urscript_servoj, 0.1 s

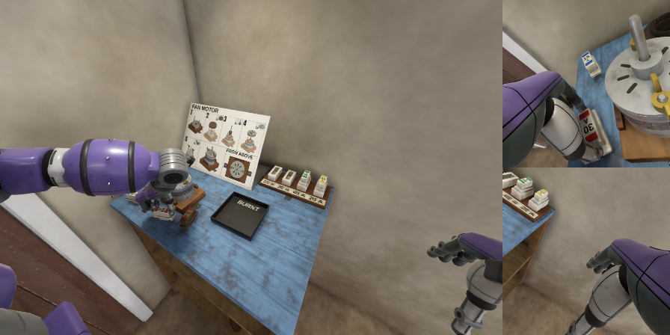R joints 90 55 -50 141 -126 102 -111, 434 -162 983, 0 0 -100, 100 0 0, 96, tips 15 -12 123, 21 106 124, 4 106 125, -13 107 122. L joints 128 88 -117 118 59 -104 143, 339 486 864, 0 0 -100, 36 -93 0, 33, tips 15 -13 125, 16 -79 126, 6 -44 72, -10 -40 64. Torso joints 389. Base. Head 31 35. Camera 175 46 1286, 70 43 -57, 52 -85 0
servoj([1.5723, 0.9579, -0.8803, 2.4542, -2.2068, 1.7753, -1.9386]) # right
rq_move(0) # right
set_thumb([0.015, -0.012, 0.123]) # right
set_index([0.021, 0.106, 0.124]) # right
set_middle([0.004, 0.106, 0.125]) # right
set_ring([-0.013, 0.107, 0.122]) # right
servoj([2.2324, 1.5351, -2.0391, 2.0677, 1.0309, -1.8070, 2.4990]) # left
rq_move(168) # left
set_thumb([0.015, -0.013, 0.125]) # left
set_index([0.016, -0.079, 0.126]) # left
set_middle([0.006, -0.044, 0.072]) # left
set_ring([-0.010, -0.040, 0.064]) # left
set_torso([0.389])
set_base([0.000, 0.000, 0.0000])
set_head([0.5474, 0.6030])

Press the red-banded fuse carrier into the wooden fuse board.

servoj([1.5720, 0.9589, -0.8798, 2.4551, -2.2064, 1.7749, -1.9384]) # right
servoj([2.2547, 1.5514, -2.0050, 2.0847, 1.0454, -1.8532, 2.4731]) # left
rq_move(209) # left
set_thumb([0.017, -0.040, 0.119]) # left
set_index([0.018, -0.052, 0.120]) # left
set_middle([0.006, -0.044, 0.069]) # left
set_ring([-0.010, -0.040, 0.061]) # left
